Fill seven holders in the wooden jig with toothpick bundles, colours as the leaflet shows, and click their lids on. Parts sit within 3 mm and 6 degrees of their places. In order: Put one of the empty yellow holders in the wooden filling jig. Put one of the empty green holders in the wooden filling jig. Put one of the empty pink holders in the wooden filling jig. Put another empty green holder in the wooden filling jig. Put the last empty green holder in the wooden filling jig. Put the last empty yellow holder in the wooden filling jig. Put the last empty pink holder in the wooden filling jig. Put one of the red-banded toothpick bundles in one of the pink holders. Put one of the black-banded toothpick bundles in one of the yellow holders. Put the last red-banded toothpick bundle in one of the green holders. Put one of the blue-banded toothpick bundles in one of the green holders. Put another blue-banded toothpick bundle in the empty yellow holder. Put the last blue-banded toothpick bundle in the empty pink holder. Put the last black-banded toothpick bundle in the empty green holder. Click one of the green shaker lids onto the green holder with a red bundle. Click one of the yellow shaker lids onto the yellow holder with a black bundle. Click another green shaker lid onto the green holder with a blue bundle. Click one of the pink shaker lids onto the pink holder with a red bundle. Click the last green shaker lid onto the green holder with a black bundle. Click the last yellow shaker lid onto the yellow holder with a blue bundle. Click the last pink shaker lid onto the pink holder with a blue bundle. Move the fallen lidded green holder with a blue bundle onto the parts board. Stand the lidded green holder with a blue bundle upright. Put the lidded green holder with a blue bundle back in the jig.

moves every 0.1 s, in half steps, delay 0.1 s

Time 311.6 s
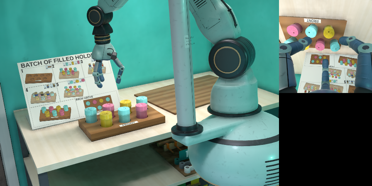C519 R462595566502600501400502500071t500457646i538521646m462522647e525483534

hold
hold
hold
hold
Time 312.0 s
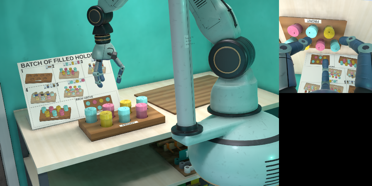C519 R462595566502600500400502500071t500457646i538521646m462522647e525483534

hold
hold
hold
hold
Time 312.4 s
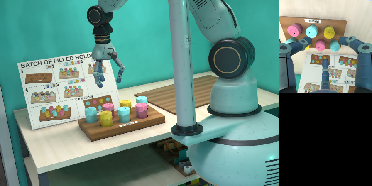C519 R462595566502600500400502500071t500457646i538521646m462522647e525483534

done
